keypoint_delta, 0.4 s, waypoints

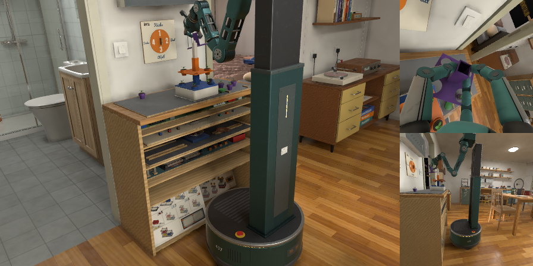R -24 150 1945, 16 56 81, 98 -21 -5, 26, tips 0 -30 154, 15 8 155, -14 8 154. Base. Camera 1307, -2 37 93, 100 4 0

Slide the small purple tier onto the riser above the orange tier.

R459437440587487488551501463t500518493i493496497m508495496 B500500500
